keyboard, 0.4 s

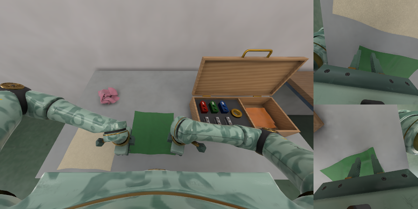R 90 535 134, -1 100 0, -27 0 -96, 31. L -141 551 135, 0 100 0, 1 0 100, 28. Base. Head 0 54. Camera 593, 0 81 58, 100 0 0

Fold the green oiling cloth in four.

R> r10 w8 e15 z3 L> a1 r16 w1 l1 z3
